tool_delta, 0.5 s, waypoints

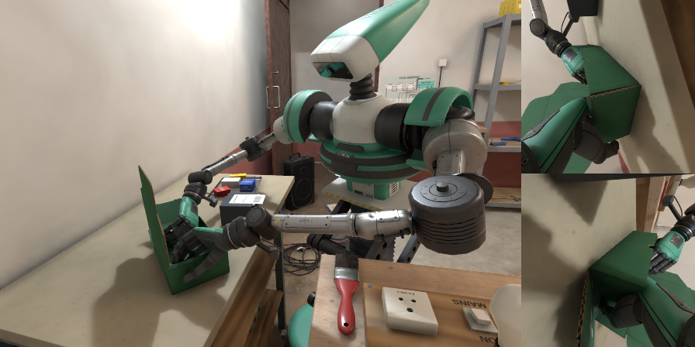R -296 436 733, -73 57 -37, 56 19 -81, 0, tips 16 43 122, 16 55 125, 3 50 125, -12 47 120, -28 49 109. L -198 407 551, -72 55 -42, 51 0 -86, 31, tips 15 -25 124, 21 -72 125, 4 -69 125, -13 -69 121, -27 -71 110. Base. Camera 456, -2 31 95, 100 6 0

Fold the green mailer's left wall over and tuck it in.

R509503507499500500500t503529485i504480491m502490494r500500500l500500500 L507498509500500500491t500492500i500498500m500503499r500508500l499510500 B500500500
